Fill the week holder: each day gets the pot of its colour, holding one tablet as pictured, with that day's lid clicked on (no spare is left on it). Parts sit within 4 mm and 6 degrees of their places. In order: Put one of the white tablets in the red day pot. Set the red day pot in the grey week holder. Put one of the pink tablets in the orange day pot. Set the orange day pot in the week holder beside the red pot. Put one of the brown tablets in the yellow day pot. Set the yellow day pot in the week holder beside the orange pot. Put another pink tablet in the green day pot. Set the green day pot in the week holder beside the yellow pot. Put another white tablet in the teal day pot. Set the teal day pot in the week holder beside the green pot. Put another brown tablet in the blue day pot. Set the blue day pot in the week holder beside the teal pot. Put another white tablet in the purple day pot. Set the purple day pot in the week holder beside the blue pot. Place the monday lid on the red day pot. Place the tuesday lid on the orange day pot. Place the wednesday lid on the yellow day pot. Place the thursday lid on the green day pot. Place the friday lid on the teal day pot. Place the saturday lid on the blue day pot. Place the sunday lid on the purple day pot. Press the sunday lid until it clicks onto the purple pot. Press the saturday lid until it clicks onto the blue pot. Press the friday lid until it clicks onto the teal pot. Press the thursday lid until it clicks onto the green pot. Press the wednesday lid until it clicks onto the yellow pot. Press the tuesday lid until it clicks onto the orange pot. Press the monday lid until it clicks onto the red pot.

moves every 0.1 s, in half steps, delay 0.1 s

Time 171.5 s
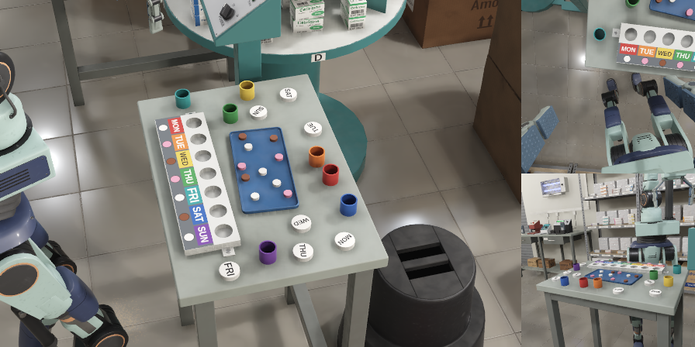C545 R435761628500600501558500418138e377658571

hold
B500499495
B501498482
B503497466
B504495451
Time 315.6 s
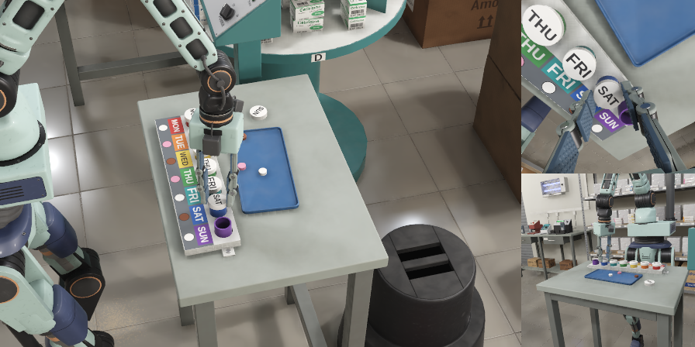C545 R477819552498599489598500482039e430675559

R502504498510500498500
hold
hold
R500502502500500500510
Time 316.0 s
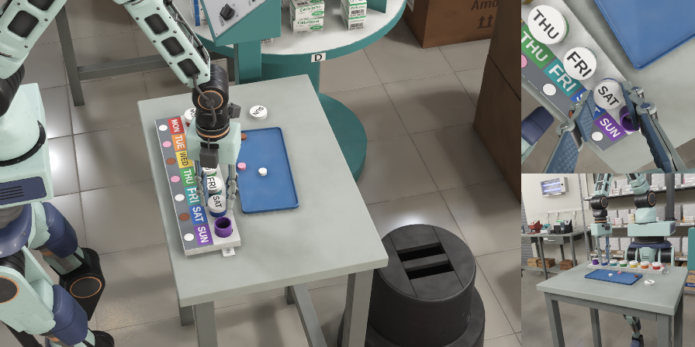C545 R477819551500600500598500482039e430675551

R498502502500500500507
hold
hold
hold
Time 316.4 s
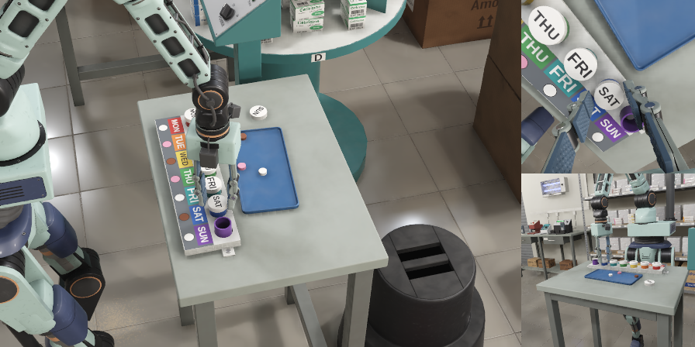C545 R477820552500600500598500482046e430675551

hold
R503482504
R505466515
R514464546
R520472577500500500507
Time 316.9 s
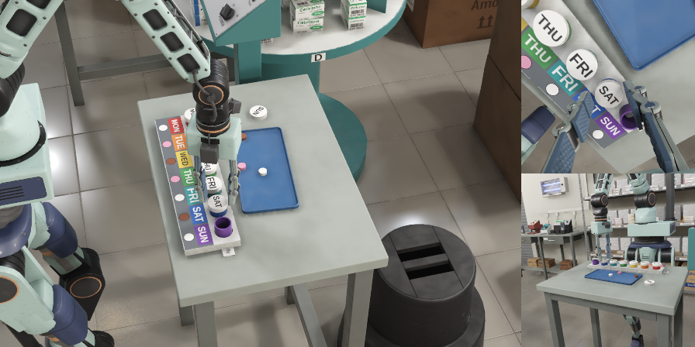C545 R477816553500600500598500482046e428673552

R526484595
R527492599500502500500
R530500602
R527506601
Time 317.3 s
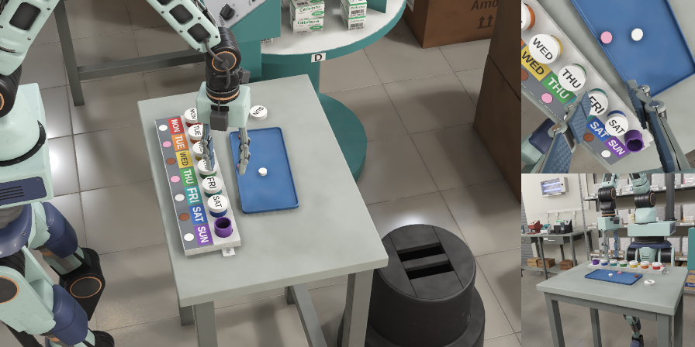C545 R482812572500600500598500482053e428674561

R527508601
R527510599
R530514602
R527516601
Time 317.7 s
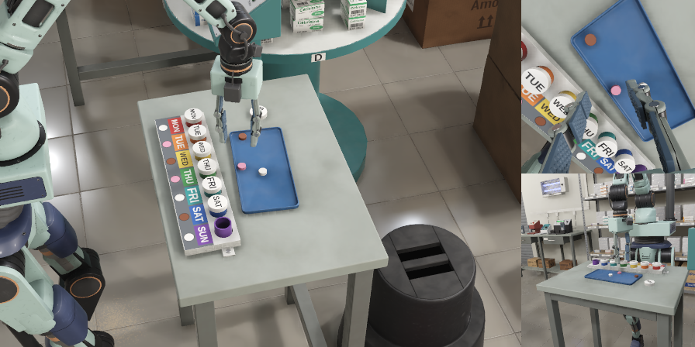C545 R488813594499600500598501481053e433679572

R527516599500500498500
R527520601
R526524595e519546559
R524526587
